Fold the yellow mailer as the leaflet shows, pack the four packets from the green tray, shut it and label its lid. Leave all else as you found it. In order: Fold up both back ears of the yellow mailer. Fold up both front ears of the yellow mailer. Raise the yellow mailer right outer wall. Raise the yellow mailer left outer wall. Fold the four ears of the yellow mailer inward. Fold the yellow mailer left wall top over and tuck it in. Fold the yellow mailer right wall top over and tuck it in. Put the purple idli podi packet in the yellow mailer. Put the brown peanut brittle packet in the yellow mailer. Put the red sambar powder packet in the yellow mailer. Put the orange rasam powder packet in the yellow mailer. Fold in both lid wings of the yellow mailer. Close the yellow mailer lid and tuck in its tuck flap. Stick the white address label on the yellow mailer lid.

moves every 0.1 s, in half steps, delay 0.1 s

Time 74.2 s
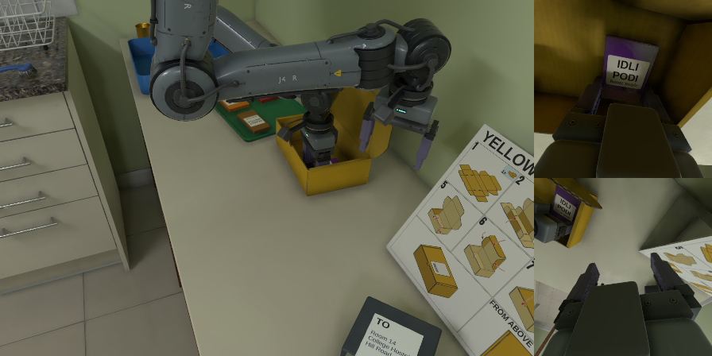C539 R557618414498600509587506452094e469569397 L528663458500600500528500404079e458570501

hold
L500492500
L502448500
L499402504500502500494
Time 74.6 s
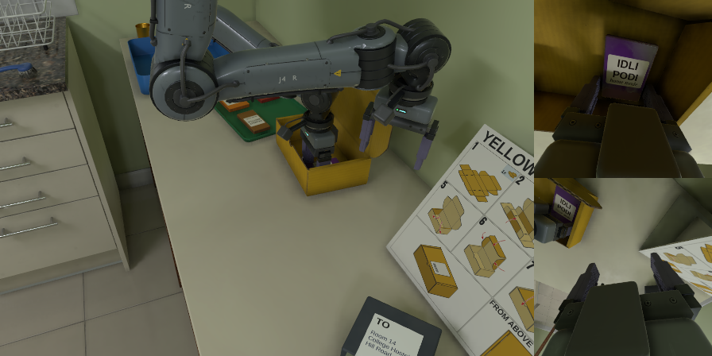C539 R557618413498600509587506452094e469569397 L528658458500600500528500404079e456571502

L492388515500508500500
L479402529500518500500
L461446561500536500500
L442490591502554502500
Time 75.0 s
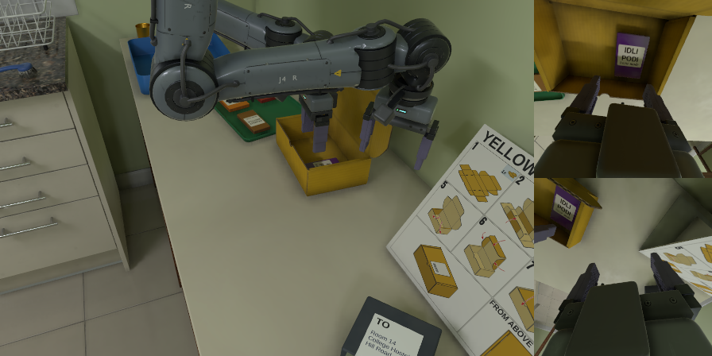C539 R557618413498600509587506452094e469569397 L524639465501600499513499401073e446571511

L434510605502560502500
L436510606500560500500
L436510604500560500500
L434510603500562500500
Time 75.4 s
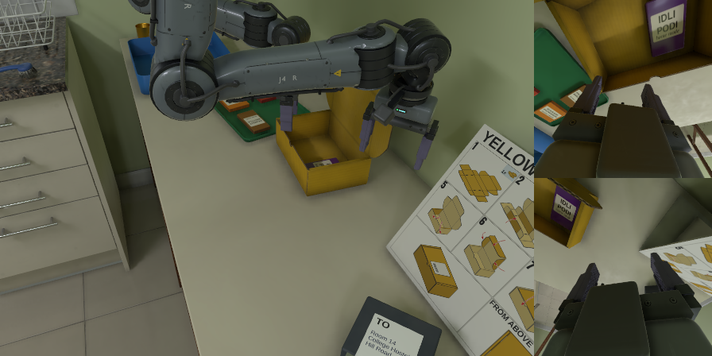C539 R557618414498600509587506452094e469569397 L509641488500600500468500405073e426568519

L436510602500562500500
L436510604502560500500
L436510602502560500500
L439510600502558500500
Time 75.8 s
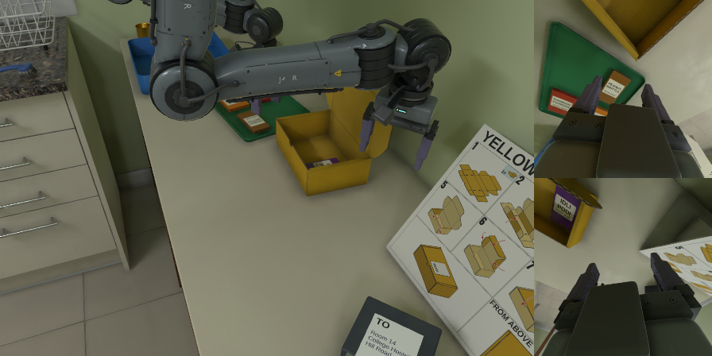C539 R557618414498600509587506452094e469569397 L495643511500600500428500431073e412562521

L452508580500546500500
L468504554500532500500
L482502528500516500500
L492502511500506502500
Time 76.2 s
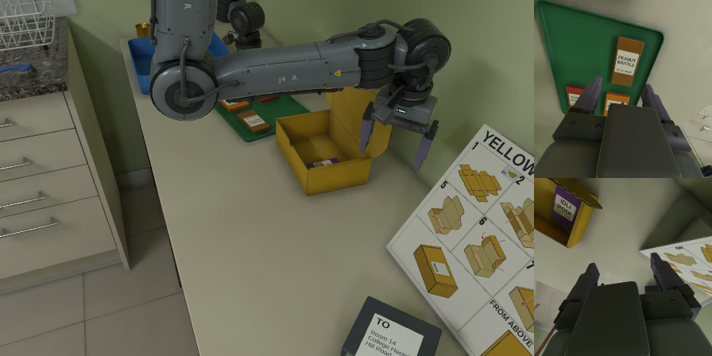C539 R557618414498600509587506452094e469569397 L487644524500600500413500451073e407558525

hold
hold
hold
hold
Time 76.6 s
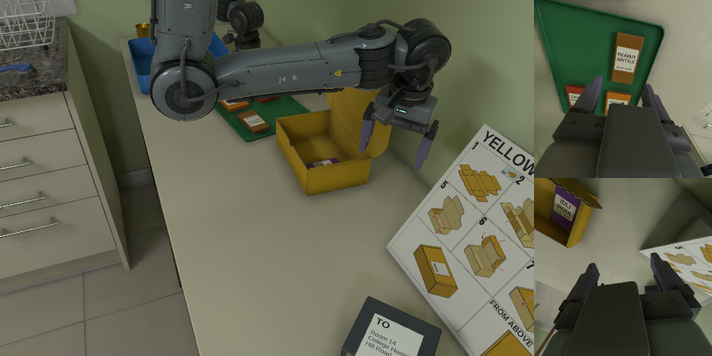C539 R557618414498600509587506452094e469569397 L487644524500600500412499452073e407559524

hold
hold
L500500498
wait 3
L498530502500500500495
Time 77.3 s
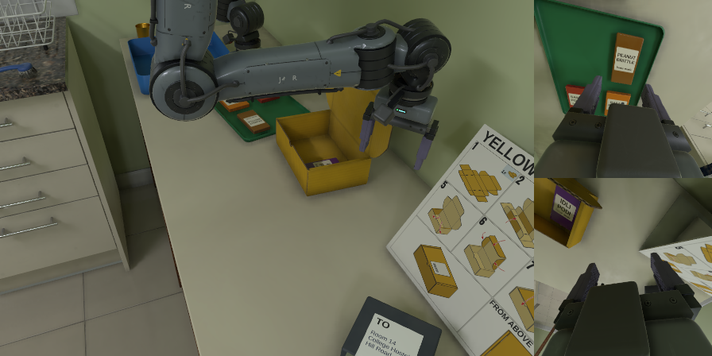C539 R557618414498600509587506452094e469569397 L487644524500600500412499452073e407559524

L496562501
L495572503
L498568502500500498500
L498552502
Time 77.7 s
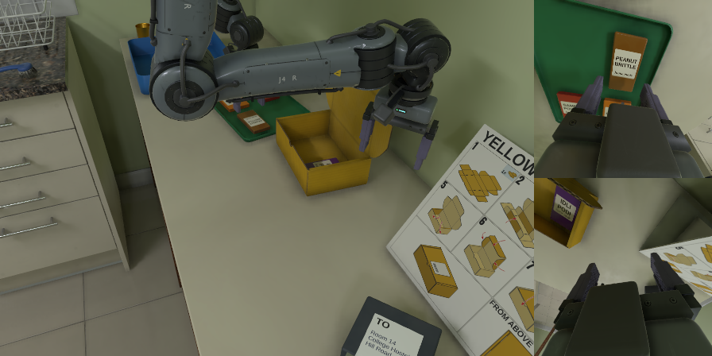C539 R557618414498600509587506452094e469569397 L486657524499600500412499452068e411559534

L498532502
L500514500
hold
hold
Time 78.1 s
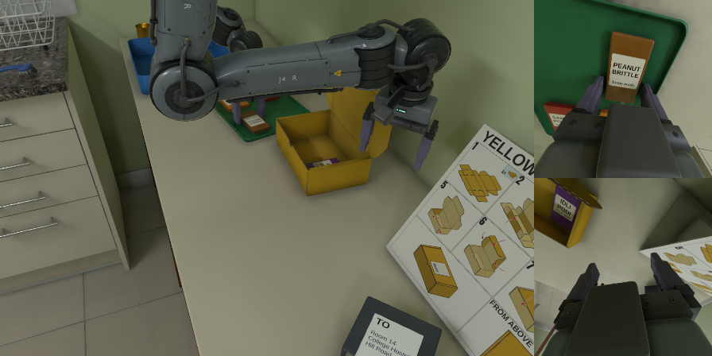C539 R557618414498600509587506452094e469569397 L486663524500600500412500452068e413559535

L500498500500500500482
hold
L500500500
hold
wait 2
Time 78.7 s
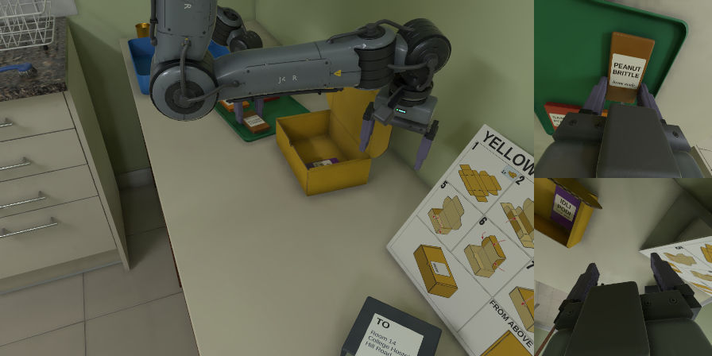C539 R557618414498600509587506452094e469569397 L486663524500600500412500452055e413559535

L500494500500500500495
L500466500
L500436498
L500422498
L500426500
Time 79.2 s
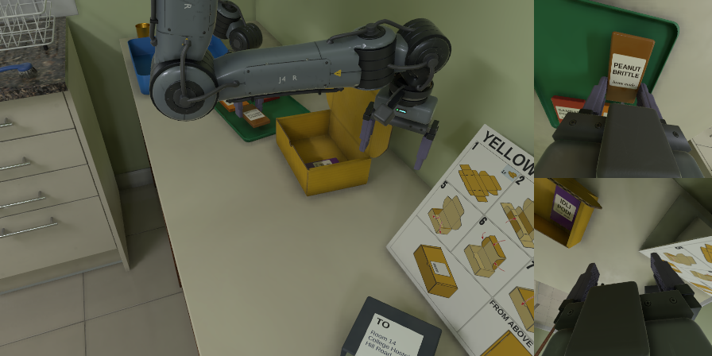C539 R557618414498600509587506452094e469569397 L486653524500600500412500452055e408557532

L500456502
L500486500
R500500500
hold
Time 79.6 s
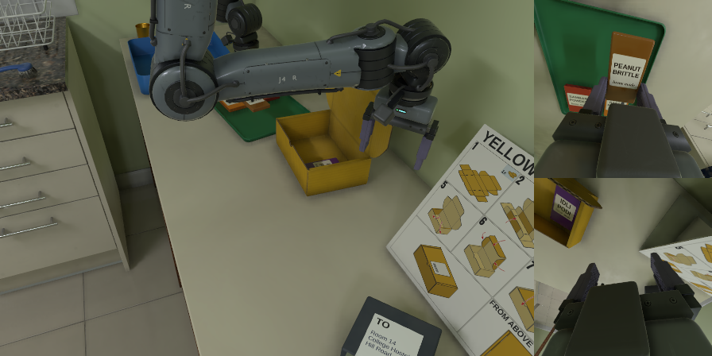C539 R557618414498600509587506452094e469569397 L486645524500600500412500452055e407558528

L503496496500496500500
L515472480500482500500
L530450462500466500500
L547462442500450500500
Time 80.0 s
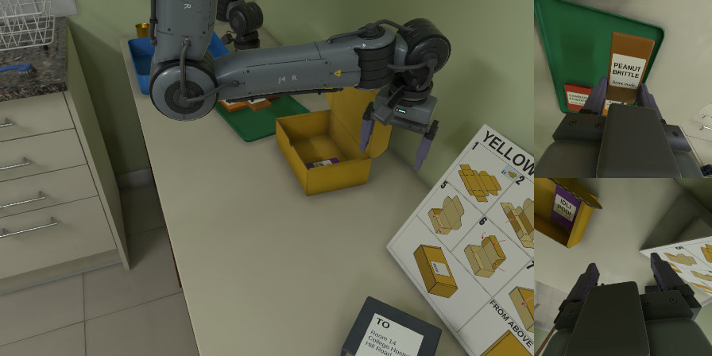C539 R557618414498600509587506452094e469569397 L488641522500600500417500444055e408560518

L557486432500440500500
L561498430500436500500
L559500430500436500500
L559500428500436500500
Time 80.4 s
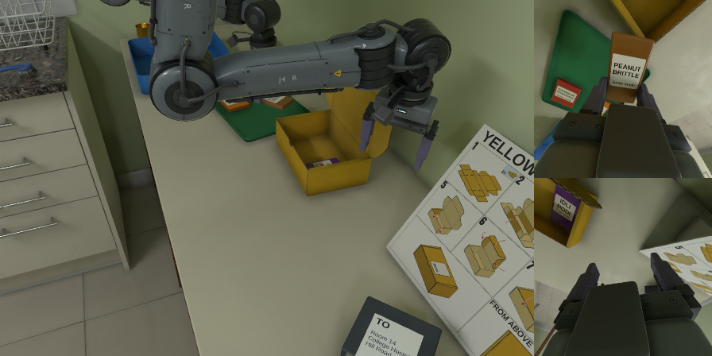C539 R557618414498600509587506452094e468569397 L501638507500600500451500413055e416565516

L559500428500434500500
L559500428500434500500
L559504428498436498500
L554524435498442498500
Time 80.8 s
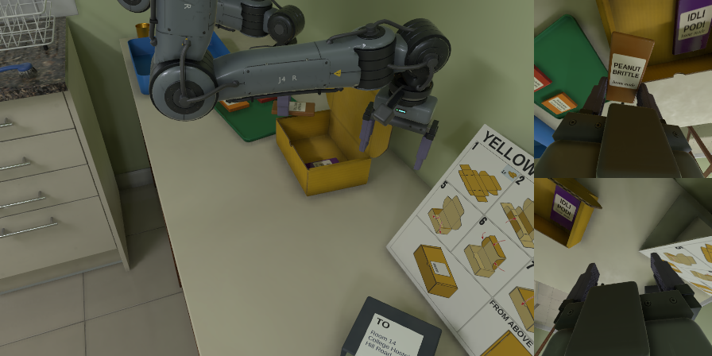C539 R557618413498600509587506452094e468569397 L514638491499600500499500400055e431569516

L544550446500452500500
L525586469500472500500
L508608489
L498588500
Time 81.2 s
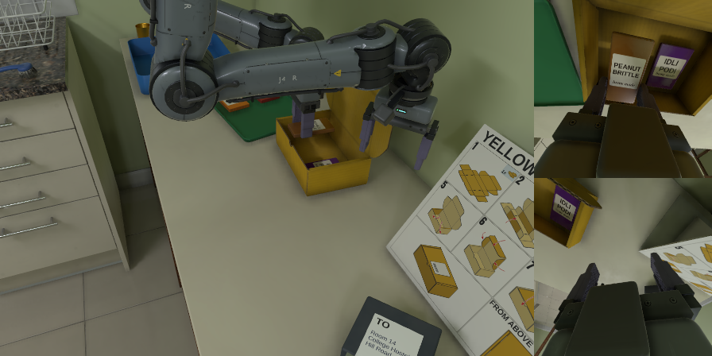C539 R557618413498600509587506452094e469569397 L522653481499600500528501404055e443571513

L498554502
L500524502
hold
L500500500
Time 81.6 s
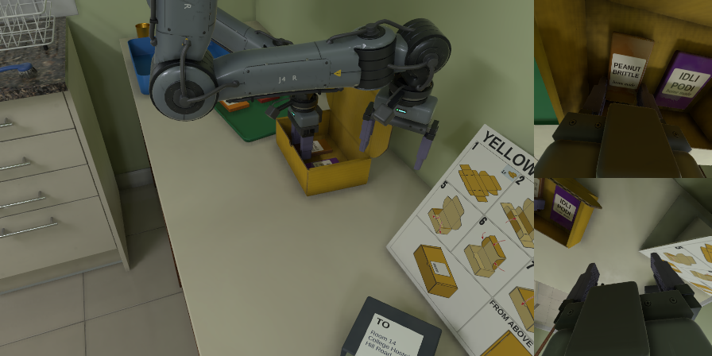C539 R557618413498600509587506452094e469569397 L521663482500600500528500404055e445571512

hold
L500500500500500500510
L500500500500500500509
hold
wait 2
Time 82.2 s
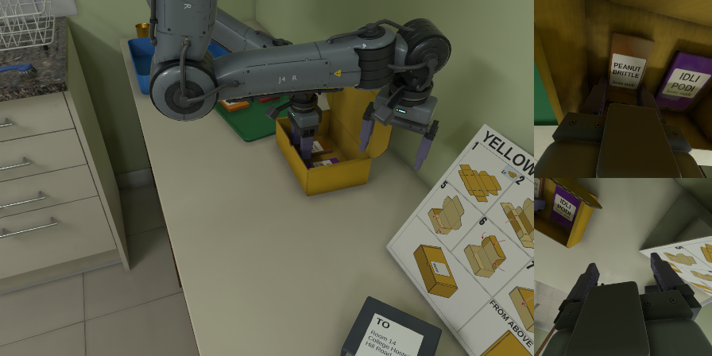C539 R557618413498600509587506452094e469569397 L522663482500600500528500404063e445571512

hold
L498492500
L500448500
L500404502500502500527
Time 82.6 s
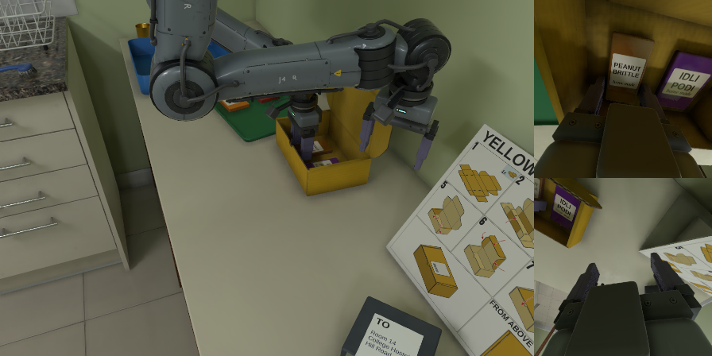C539 R557618413498600509587506452094e469569397 L521661481500600500528500404064e443571513

L496390516500506500500
L489402533500514500500
L478444567500530500500
L469486601502546502500
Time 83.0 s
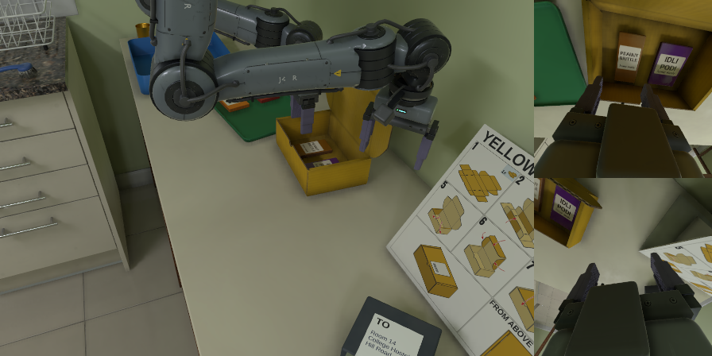C539 R557618413498600509587506452094e469569397 L520639486501600499519499402085e433570515

L463506616502552502500
L463508616500552500500
L463508614500552500500
L465510616502552500500
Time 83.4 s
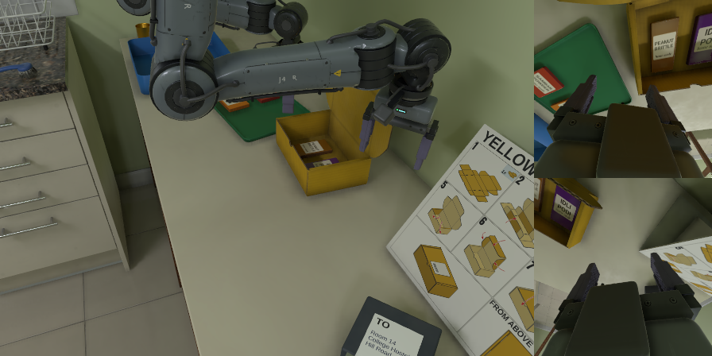C539 R557618413498600509587506452094e469569397 L512640511500600499481500402091e424567510

L466508618502552500500
L464508618500550500500
L463508616500550500500
L465508614502552500500e526508530
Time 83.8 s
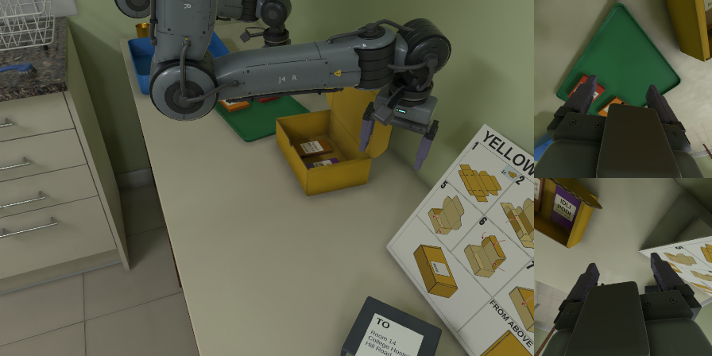C539 R557618413498600509587506452094e468569397 L504642537500600499444500417091e426568507

L465508616502552500500e524506554
L465506614500550500500
L473504589500540500500
L481502560502526500500
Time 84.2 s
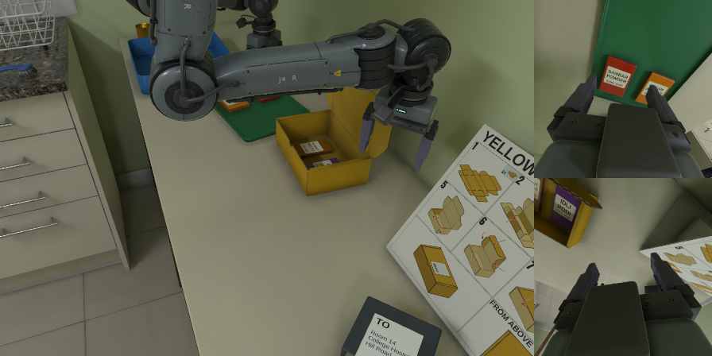C539 R557618414498600509587506452094e468569397 L496644562500600500417500444091e431569520

L489502531502514500500
L496502512
hold
L500500500500500500500
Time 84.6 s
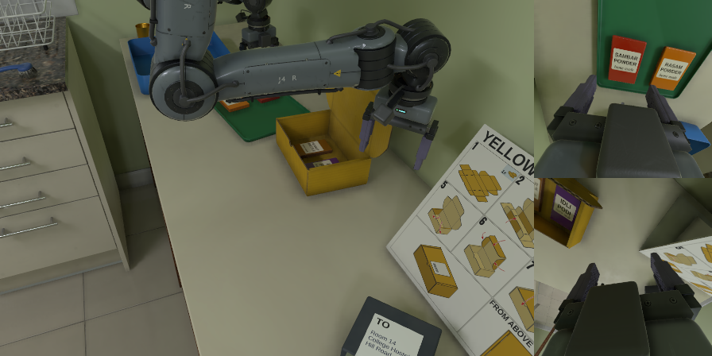C539 R557618413498600509587506452094e469569397 L494644568500600500412500452091e430568524

L500500500
hold
L500504500500500500493
L500530502
L498560502
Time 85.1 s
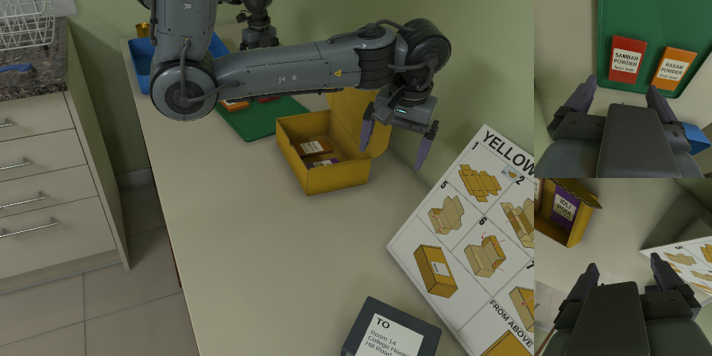C539 R557618413498600509587506452094e469569397 L495647568500600500412500452091e429567526

L495572503
L495570503
L498552502
L498532500
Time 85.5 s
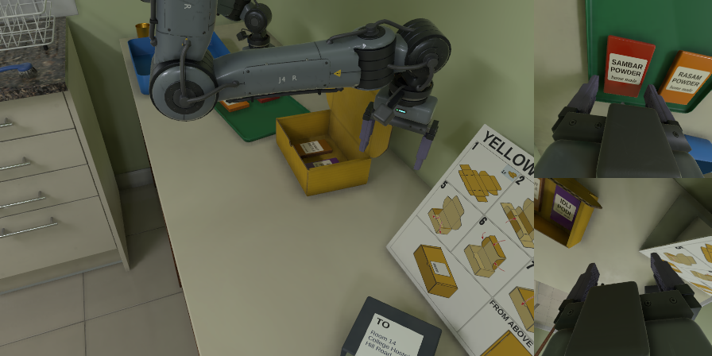C539 R557618413498600509587506452094e469569397 L494661568500600500412500452084e427565533

L500514500
L500504500
hold
L500500500500500500482
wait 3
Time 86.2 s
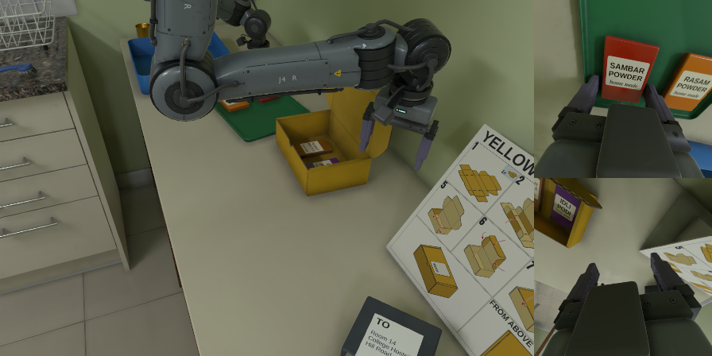C539 R557618413498600509587506452094e469569397 L494663568500600500412500452084e428565533

hold
hold
L500494500
L500466500500500500496
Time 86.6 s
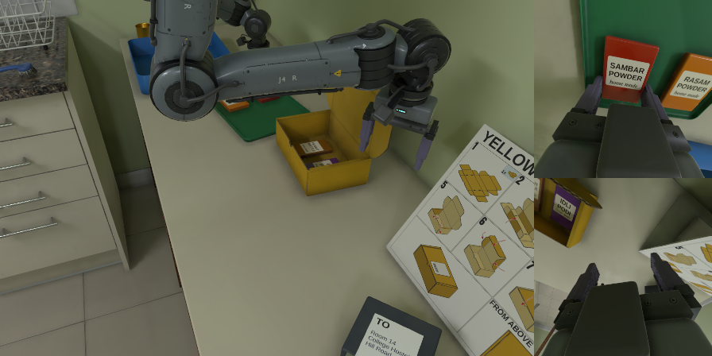C539 R557618413498600509587506452094e469569397 L494663568500600500412500452069e427565533

L500436500e496506471
L500422500
L500426498
L500454502
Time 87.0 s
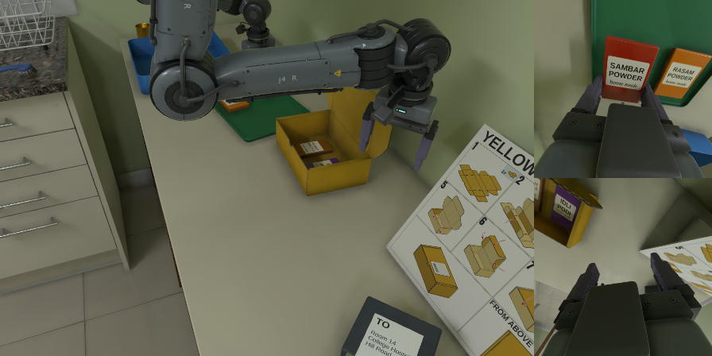C539 R557618413498600509587506452094e469569397 L494649568501600500412501452069e427567526

hold
L500498500
hold
hold
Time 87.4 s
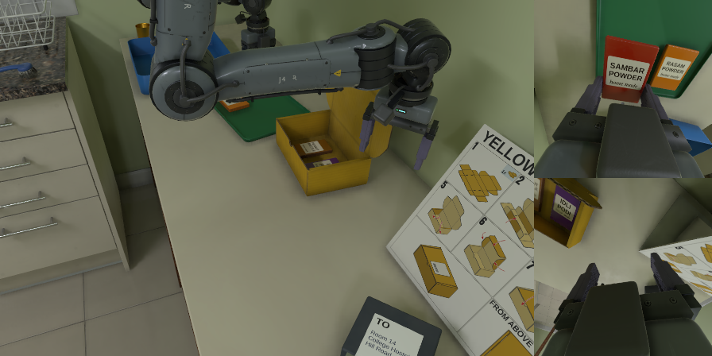C539 R557618414498600509587506452094e469569397 L494645568500600500412500452069e429567525

L510472471500490500500e527514451
L521448440500478500500e555522387
L530462407500468500500e532510379
L533488388500462502500e481494426
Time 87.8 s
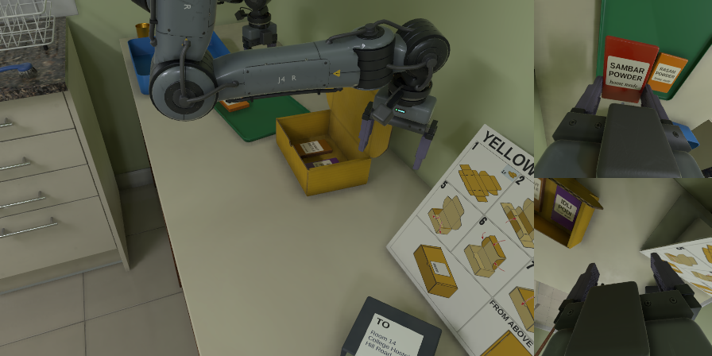C539 R557618413498600509587506452094e469569397 L497639560501600500418501443069e435570507

L533498384500458502500
L536500382500458500500
L540500381498460498500
L538500380498460498500
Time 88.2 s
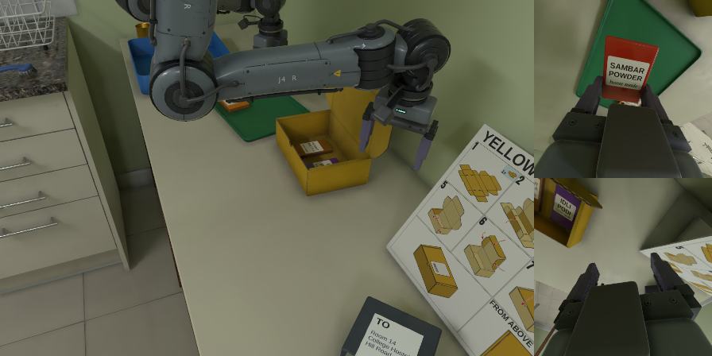C539 R557618414498600509587506452094e469569397 L505638534499600501440500420069e425568506

L538500380498458500500
L538500380500458500500
L540500381500458498500
L536500382498460498500
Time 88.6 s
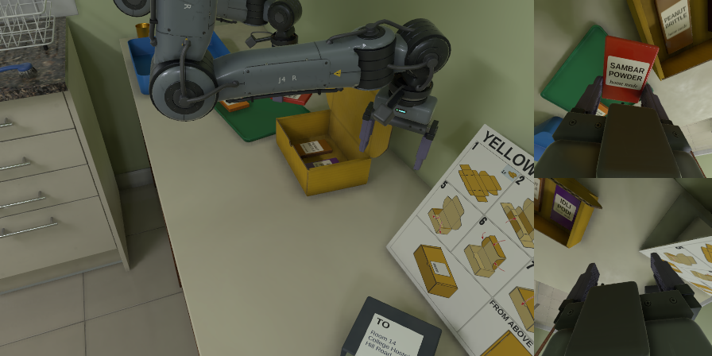C539 R557618413498600509587506452094e469569397 L513638508500600501468501405069e427568514

L536500380498460500500
L538500380498458500500
L540498381498458500500
L538500382498460500500
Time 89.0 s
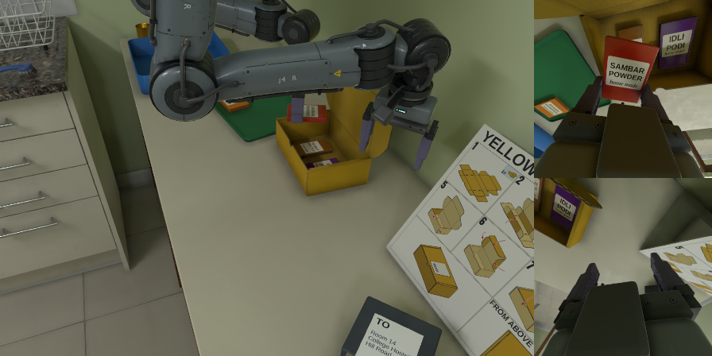C539 R557618413498600509587506452094e469569397 L521638482500600500500500400069e440571514

L535514388500462500500
L531534401500466500500
L519572440498480500500
L505600481
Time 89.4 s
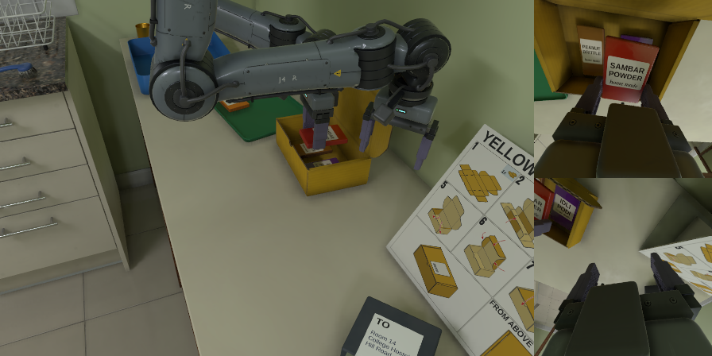C539 R557618413498600509587506452094e468569397 L528644459499600500526501404069e455571506

L498586502
L499552504500500498500
L500522500
L498506500
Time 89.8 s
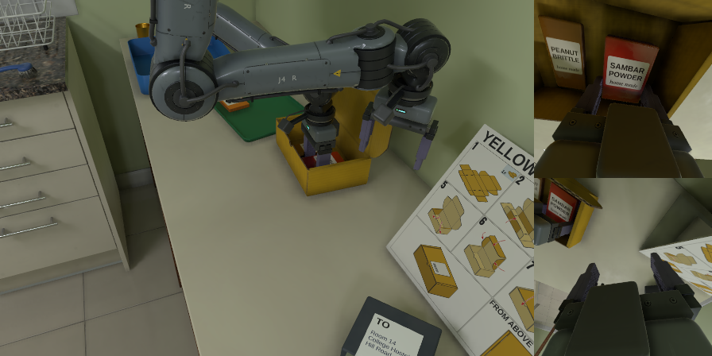C539 R557618413498600509587506452094e469569397 L528660458500600500528500404069e458571504

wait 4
L500500500500500500510
hold
hold
hold
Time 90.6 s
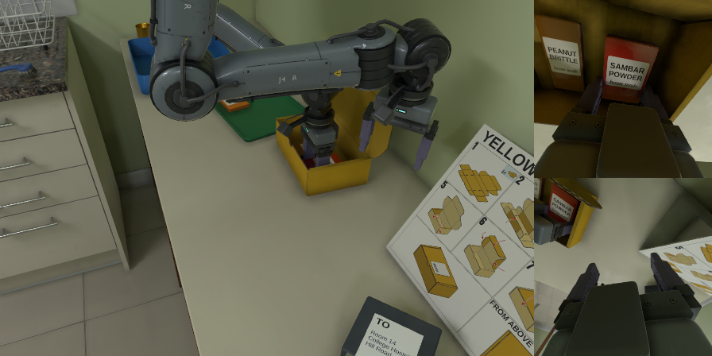C539 R557618413498600509587506452094e469569397 L528660458500600500528500404069e458571504

hold
hold
hold
hold
L500472500
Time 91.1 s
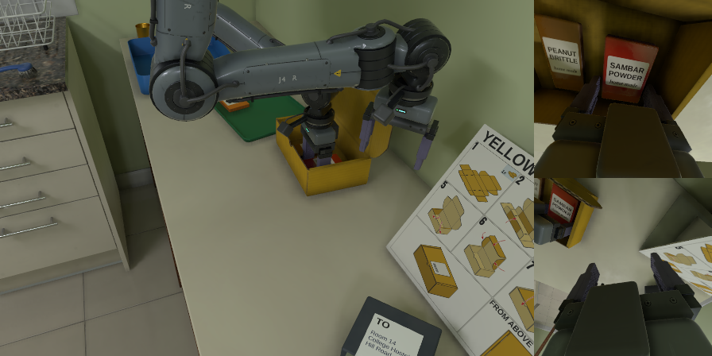C539 R557618413498600509587506452094e469569397 L528660458500600500528500404079e458571504

L500420500
L492398515500506500510
L475412543500516500500
L457446570500528500500
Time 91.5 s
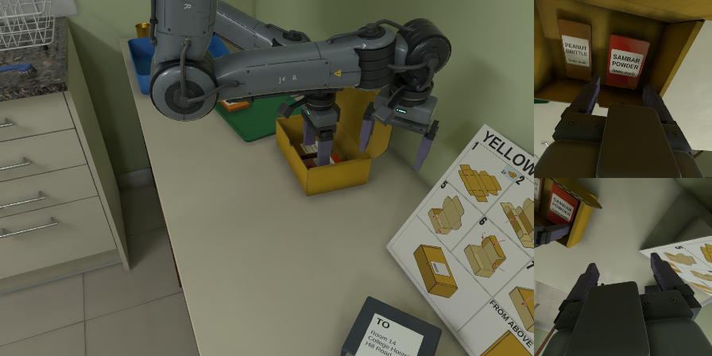C539 R557618413498600509587506452094e469569397 L527643460500600500524500403079e450571510

L444482595500538502500
L436502608502542502500
L435508610502542500500
L436508608500544500500
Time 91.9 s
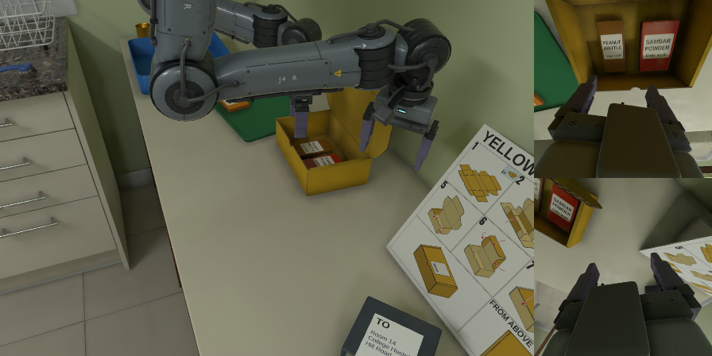C539 R557618414498600509587506452094e469569397 L515639481500600500496500400089e431569518

L436508608500544500500
L436508608500542500500
L435508610502544500500e437474499
L436508608502544500500e451476501
